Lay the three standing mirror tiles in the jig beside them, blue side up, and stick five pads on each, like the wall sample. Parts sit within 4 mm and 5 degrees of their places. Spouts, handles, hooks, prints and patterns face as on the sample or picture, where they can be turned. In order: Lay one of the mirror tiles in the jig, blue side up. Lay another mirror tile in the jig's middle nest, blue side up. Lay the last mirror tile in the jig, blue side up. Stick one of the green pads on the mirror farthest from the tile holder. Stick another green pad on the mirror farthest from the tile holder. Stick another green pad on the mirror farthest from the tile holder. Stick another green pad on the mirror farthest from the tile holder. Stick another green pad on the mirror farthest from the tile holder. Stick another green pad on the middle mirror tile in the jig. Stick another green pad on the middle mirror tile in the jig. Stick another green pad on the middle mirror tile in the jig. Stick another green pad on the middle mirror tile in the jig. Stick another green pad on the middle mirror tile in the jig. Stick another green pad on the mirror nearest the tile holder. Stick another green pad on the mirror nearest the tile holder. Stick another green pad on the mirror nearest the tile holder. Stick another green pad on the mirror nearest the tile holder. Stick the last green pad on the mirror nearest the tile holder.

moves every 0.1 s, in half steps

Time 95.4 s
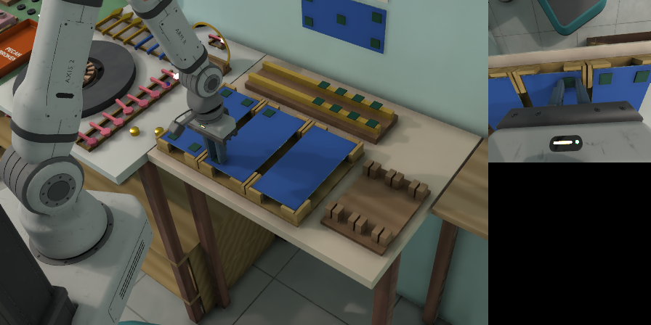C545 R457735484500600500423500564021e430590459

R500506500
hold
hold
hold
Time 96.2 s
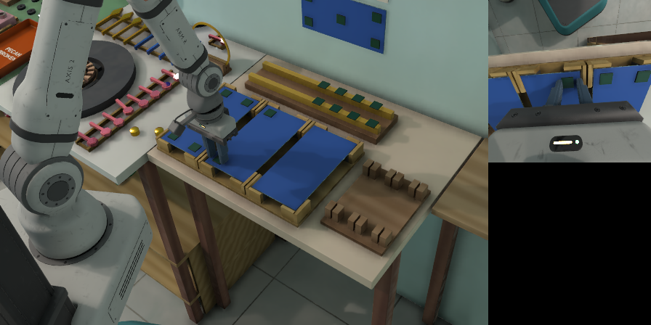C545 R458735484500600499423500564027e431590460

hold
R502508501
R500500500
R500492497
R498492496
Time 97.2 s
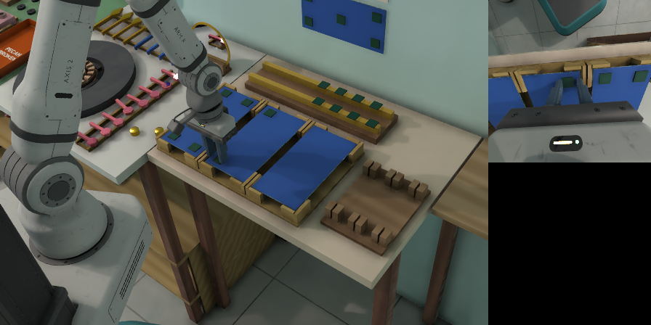C545 R457734484500600500423500564027e430589459

R507498501
R507500501
R503504500
R500510500
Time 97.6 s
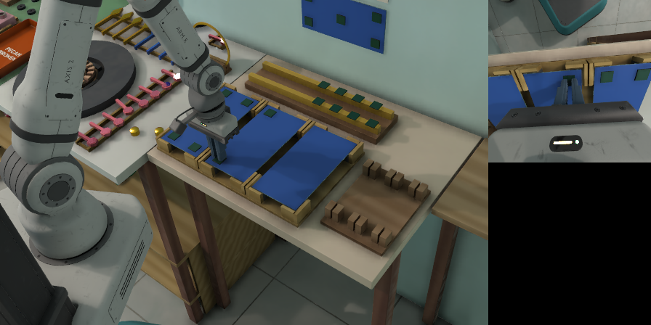C545 R459734484500600500423500564005e430590459

R498514499
R498510499
R500506500
R500494500
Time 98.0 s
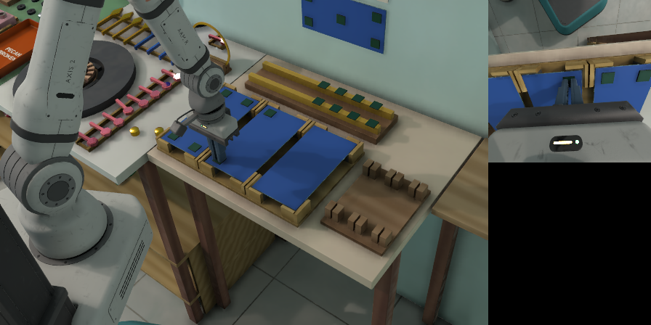C545 R458735484500600500423500564005e431590459

R503480503500498500529
R525470521
R548472543500500500500
R568484562
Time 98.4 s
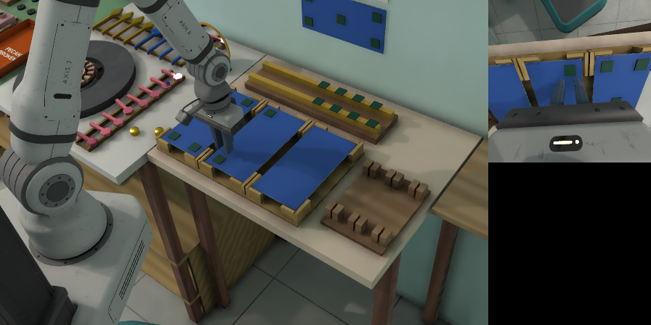C545 R464730489500600500422500563023e430589458

R579494571
R582500574
R585500573
R583500575
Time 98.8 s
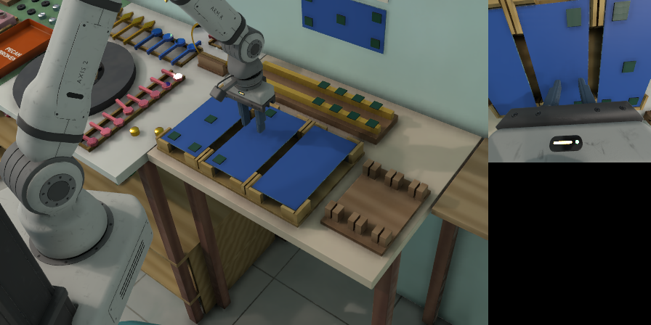C545 R479730502499600499422500563034e438597466

R583500575
R583500575
R582498574
R582498574
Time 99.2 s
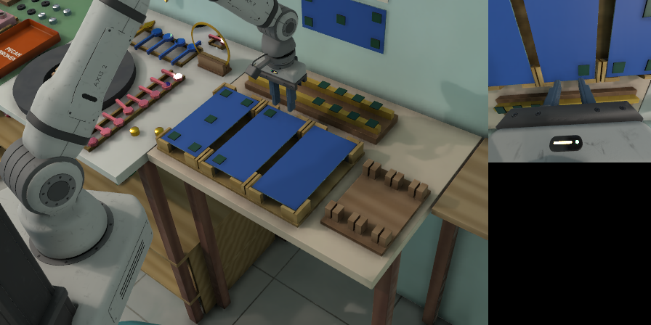C545 R499730521499600499422500563034e447609474

R583500575
R583500575
R577502570501502498500
R563510555
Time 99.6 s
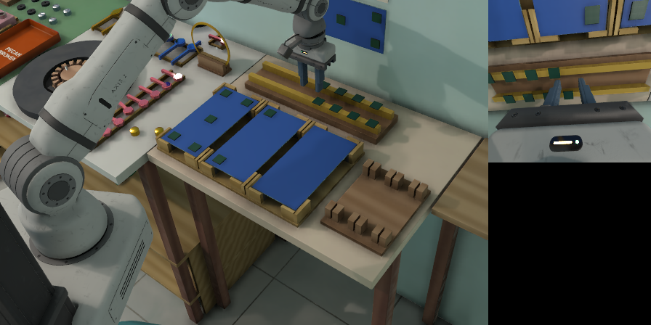C545 R517730536499600499423500564034e456626482

R546520541
R526524522
R509522508
R500512500
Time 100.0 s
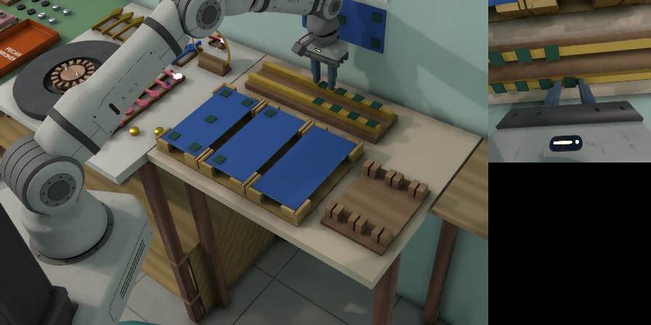C545 R523735542500600499423500564034e460637486

hold
hold
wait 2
R500502500500500500488
hold
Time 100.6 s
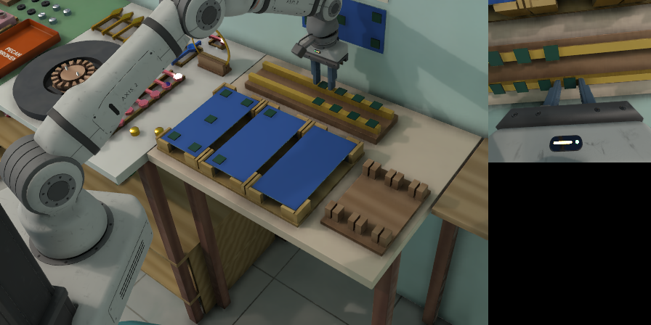C545 R523735542500600500423500564034e460637486

hold
hold
hold
hold
R500500500498500499500
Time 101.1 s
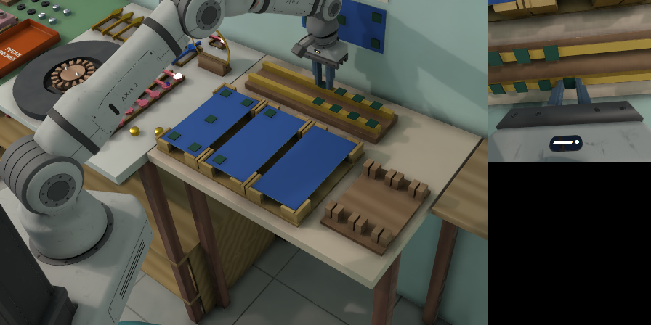C545 R523735542500600500423500564024e460637486

R500500500494500495500
R500500500495500493500
R500500500497500495500
hold
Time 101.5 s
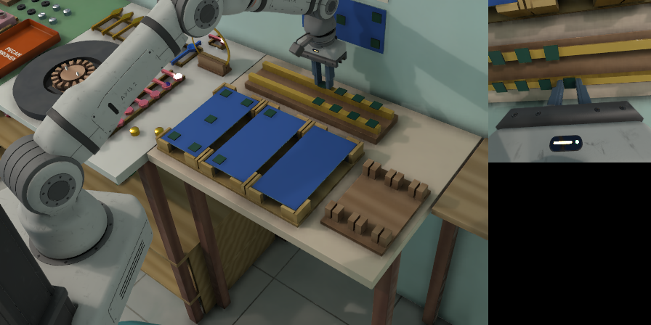C545 R523735542503600497423504564024e459636486

hold
hold
hold
R500490497
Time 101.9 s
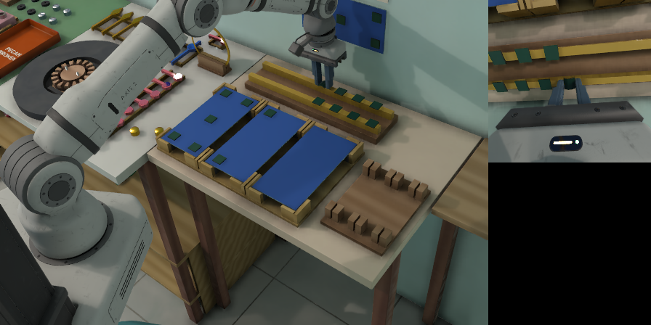C545 R523735542503600496423505564022e459636487

R494478492
R473478473
R451486449502500501500
R434492432
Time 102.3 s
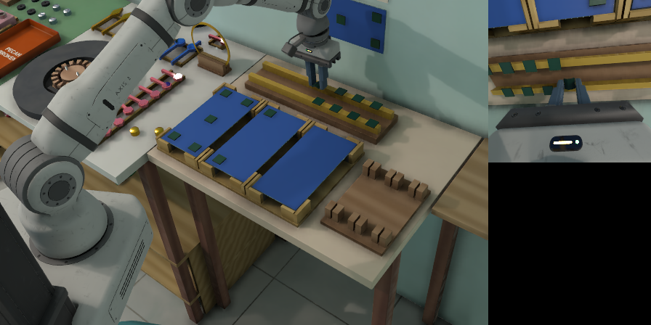C545 R518731536503600497423504564022e456626483

R428496424500500503500
R425500422500500503500
R425500422502500504500
R425500422
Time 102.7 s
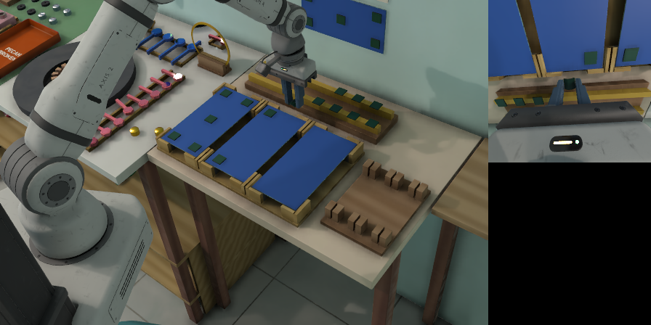C545 R502731520502600498423502564022e448610474

R425500422500500503500
R427500426500500503500
R431502430
R443510440500500503500
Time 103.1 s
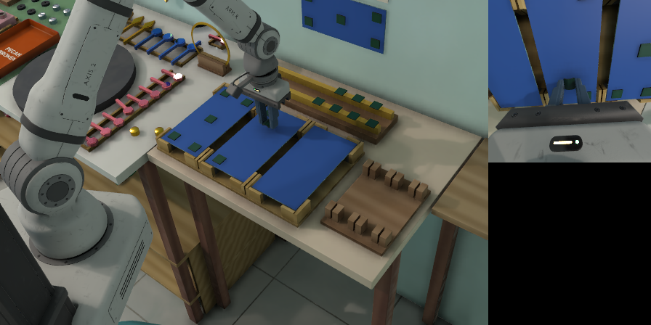C545 R486731503500600499423501564022e441599466

R459520455
R476522475
R489520491
R497512497
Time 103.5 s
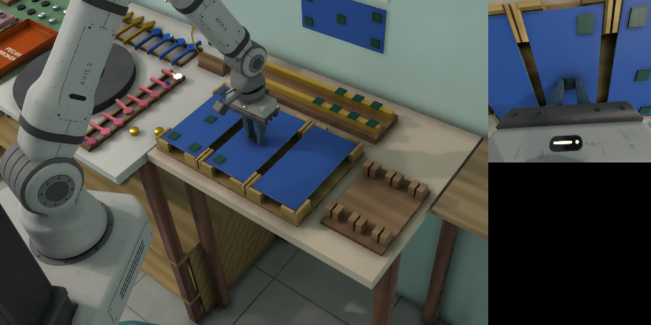C545 R480735497499600499423500564022e441598465

hold
hold
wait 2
R500500500500500500506
hold
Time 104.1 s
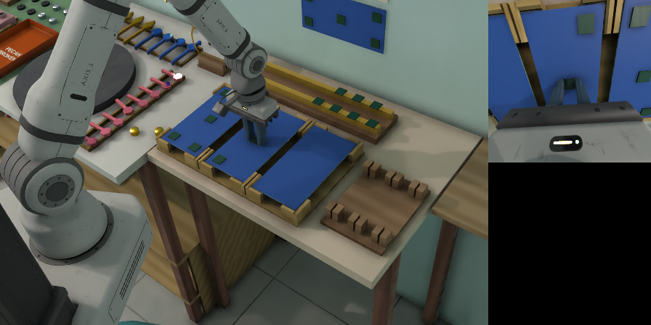C545 R480736497499600499423500564022e441598465

hold
hold
R500496500
R500490500
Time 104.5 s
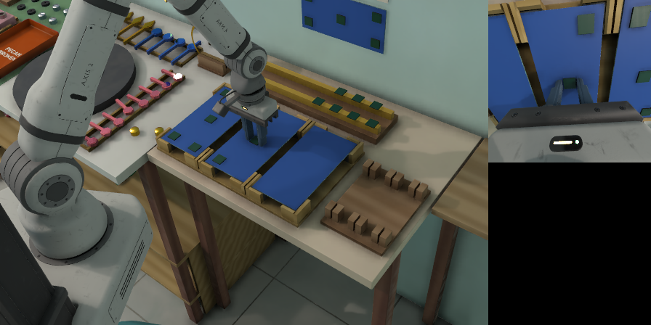C545 R480735497499600499423500564028e441598465

R502488501
R500492500
hold
hold
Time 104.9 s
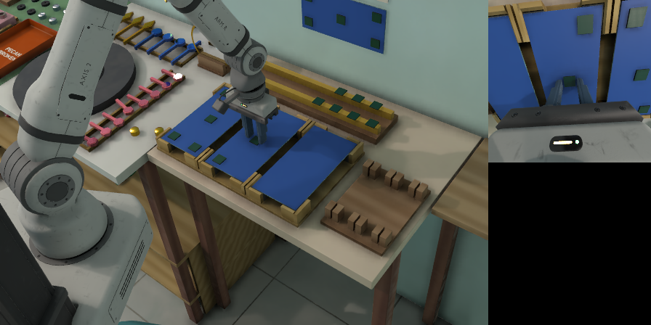C545 R480734497499600499423500564028e440597464

hold
hold
R500500500500500500479
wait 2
R500504500
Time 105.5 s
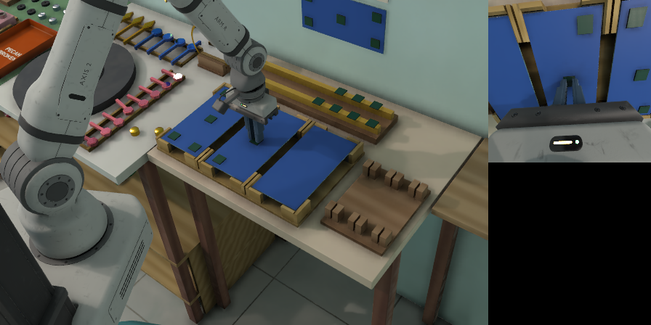C545 R480734497499600499423500564006e440597464

R500510500
R500514500
hold
R500506500
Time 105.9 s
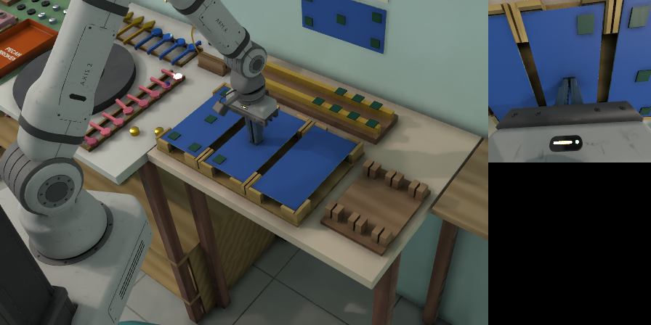C545 R480735497499600499423500564004e441598465

R500496500
R505482504500500500530
R524470518
R549470535
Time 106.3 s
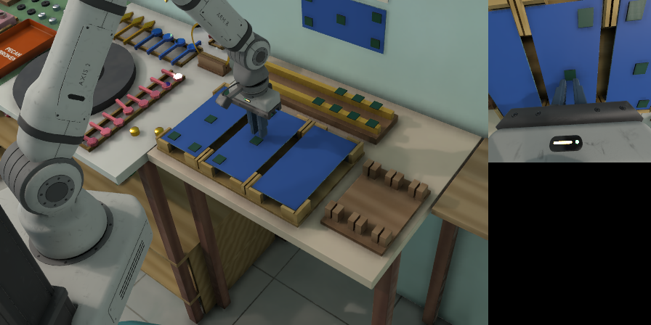C545 R483731500500600499423500564018e440597464

R570482553
R582494564
R585500566
R587500565
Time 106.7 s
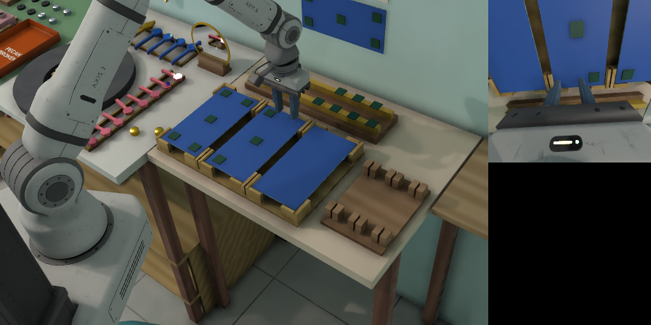C545 R499730511499600499423500564034e447605469

R587500565
R581502562
R563512550
R544522534
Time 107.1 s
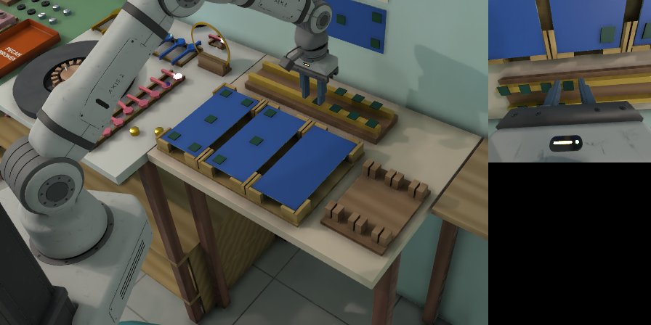C545 R515731524499600499423500564034e456619476

R524524518
R509520505
R500510500
R500502500
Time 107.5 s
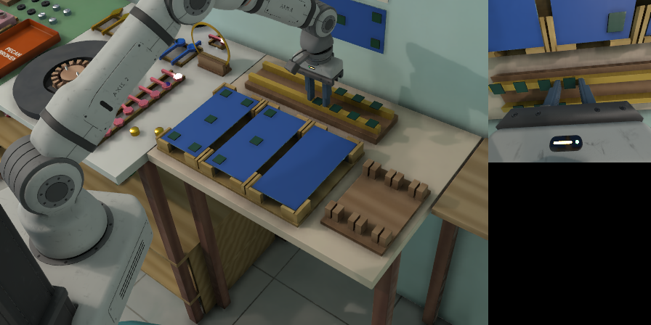C545 R518735526499600499423500564034e458624478

R500502500
hold
hold
R500502500500500500487
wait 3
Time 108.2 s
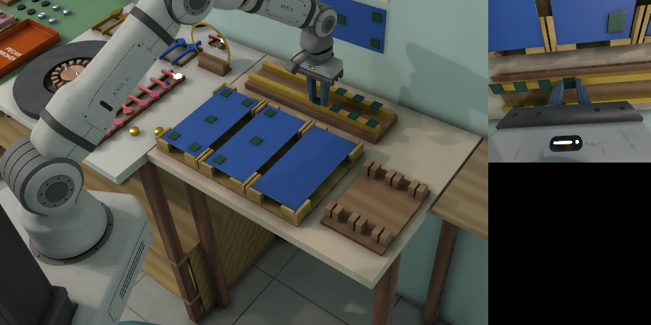C545 R518735527499600499423500564024e458624478

hold
hold
R500502500498500499500
R500500500497500495500
R500500500495500493500
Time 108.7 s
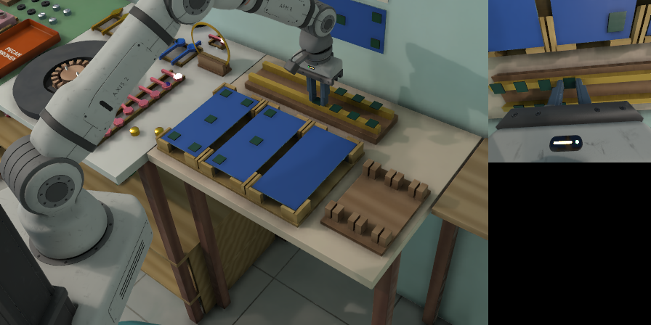C545 R518735526501600498423502564024e458624478

hold
R500500500497500497500
hold
hold
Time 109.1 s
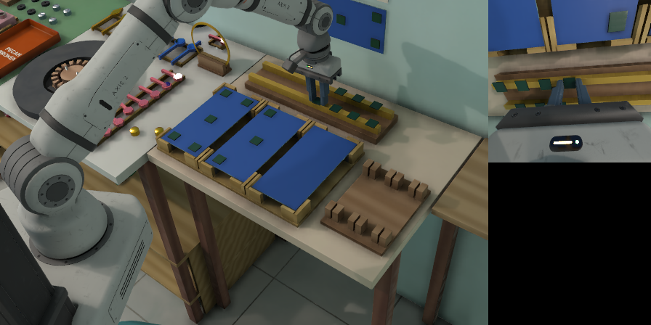C545 R519735526503600496423505564024e457624479

hold
hold
hold
hold
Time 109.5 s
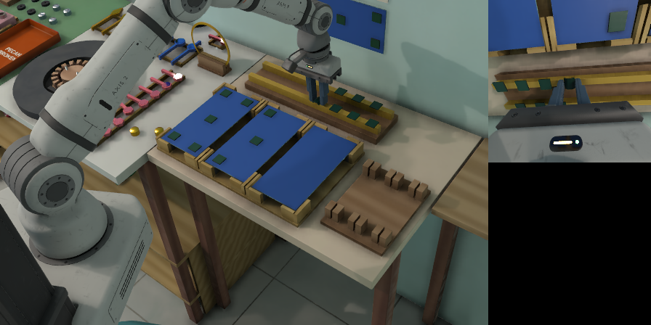C545 R519735527503600496423505564021e457623479

hold
R498490499
R494480495
R476480475502500501500
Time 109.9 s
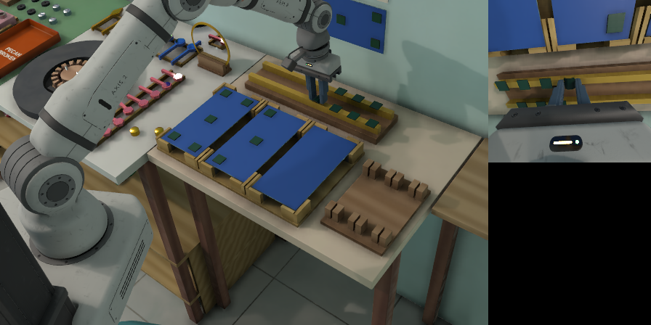C545 R518733526503600496423505564021e456622478

R456488456503500503500
R444492443503500503500
R441500440502500504500
R450512451502500504500
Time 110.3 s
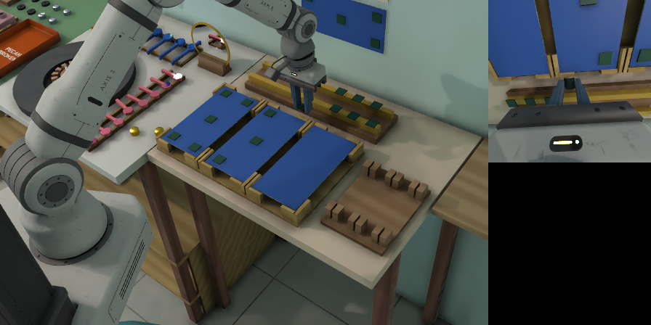C545 R509731517502600498423503564021e451611472

R464520465502500504500
R480522481
R494518492
R498512499
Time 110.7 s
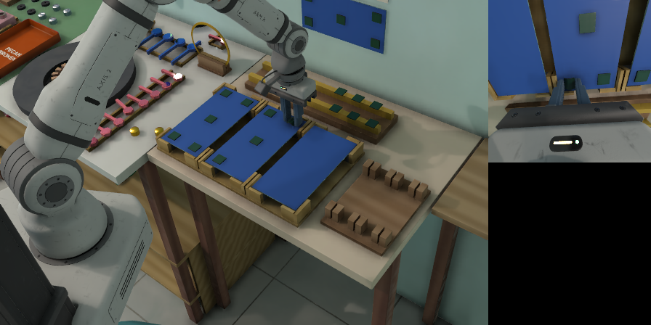C545 R502735510500600499423500564021e451609470

R500504500
hold
hold
hold
R500500500500500500507
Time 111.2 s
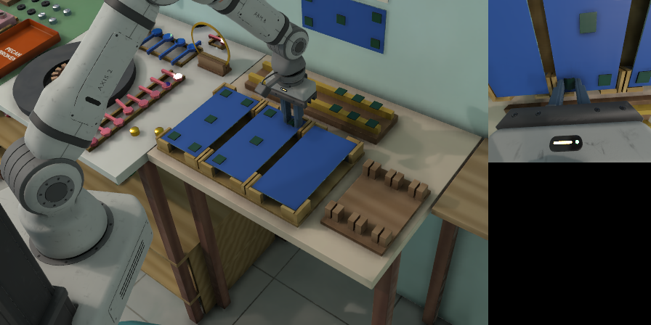C545 R502736510499600499423500564021e451609470

hold
hold
hold
R500496500
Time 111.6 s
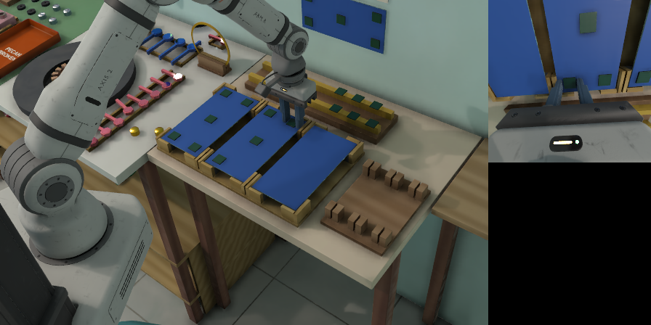C545 R502736510499600499423500564028e451610470

R498488499
R498486499
hold
hold
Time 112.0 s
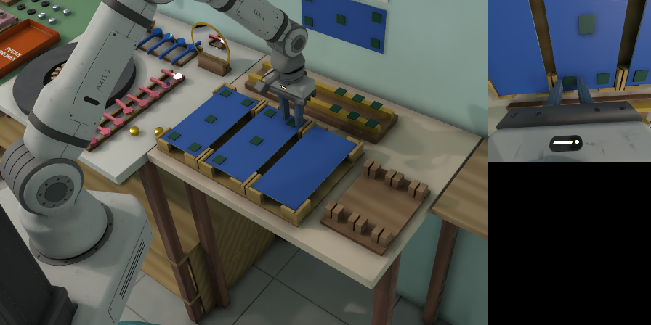C545 R502734510499600499423500564028e450608470

hold
hold
hold
R502500501500498500479
hold
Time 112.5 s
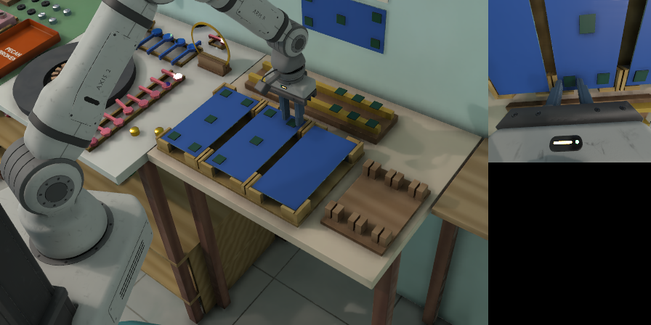C545 R502734510499600499422500563028e450608470

hold
R500504500
R500510500
R500514500
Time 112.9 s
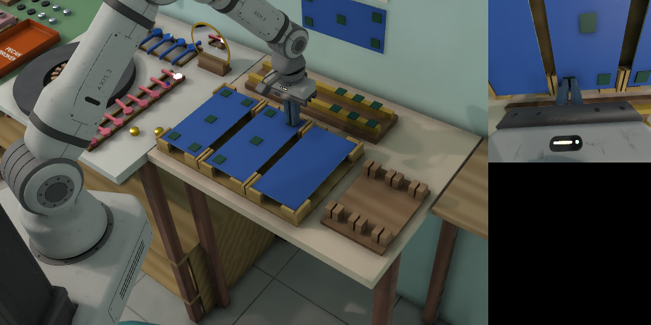C545 R502735510499600499422500563005e451609470

hold
hold
R498498499
R502486501500500500529
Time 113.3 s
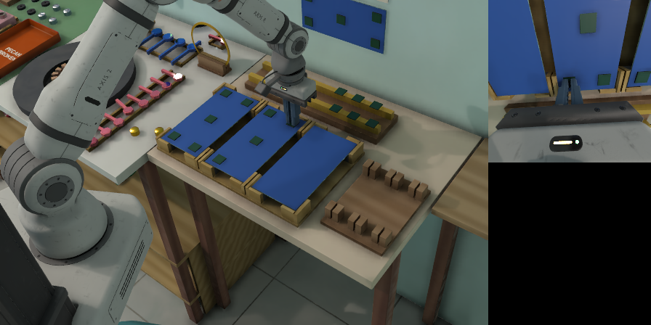C545 R502735510499600499422500563005e451609470

R515472513
R534466525
R556478542
R570492553
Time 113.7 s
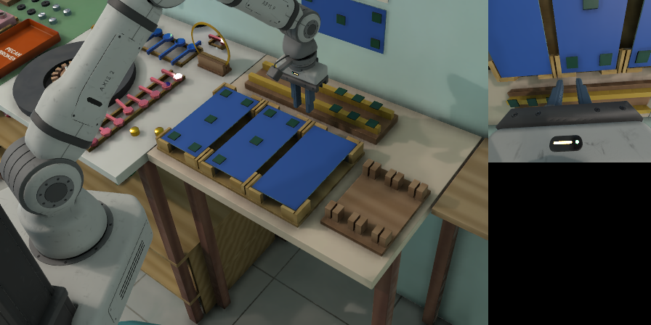C545 R511730517499600499422500563029e452611471

R576500558
R575500560
R572500557501502498500
R567502551
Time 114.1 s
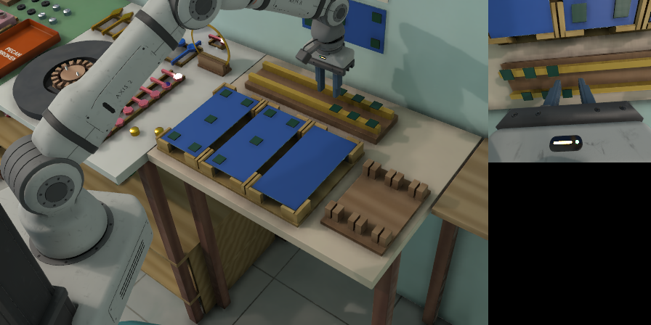C545 R527730529499600499423500564034e460627478

R552514538
R532524524
R515524513
R505518504
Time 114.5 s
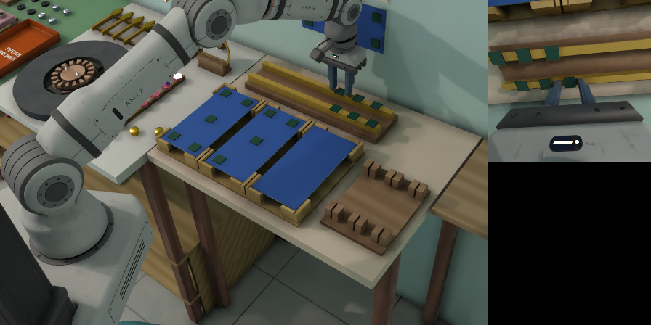C545 R533734534500600499423500564034e465639481

R500510500
hold
hold
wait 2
R500502500500500500488
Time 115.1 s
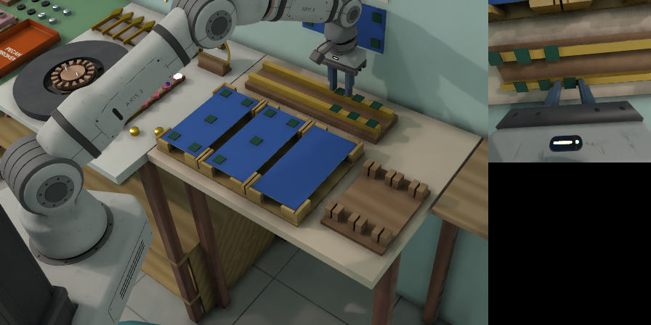C545 R533735534500600500423500564034e465640481

hold
hold
hold
R500500500498500499500
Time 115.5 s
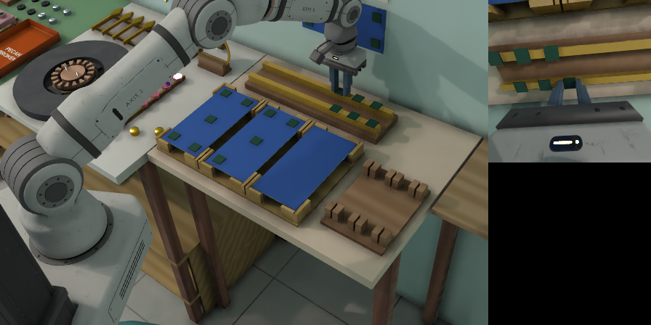C545 R533735534500600499423500564024e465640481

R500500500497500495500
R500500500495500493500
hold
R500500500497500497500
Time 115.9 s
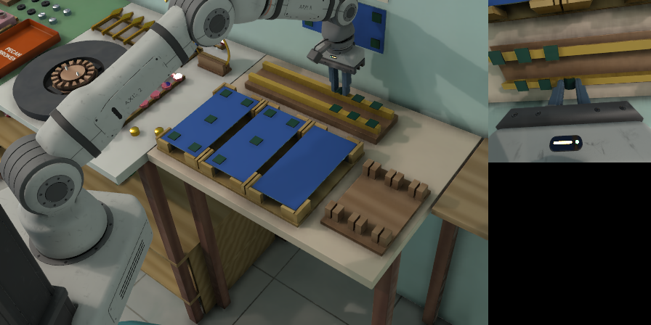C545 R533735534503600497423504564022e464639482

hold
hold
hold
R498488499
R492478491
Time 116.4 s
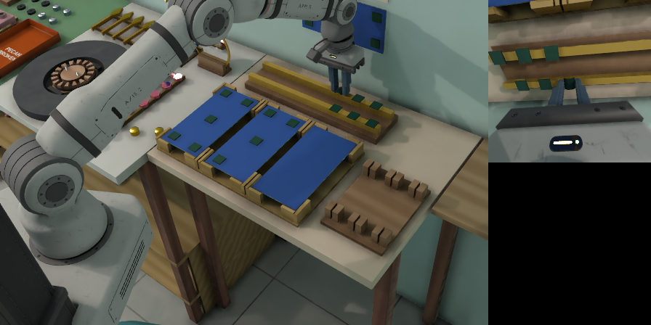C545 R533734534503600496423505563022e464638482

R472478471
R450488448502500501500
R431494432
R425498424
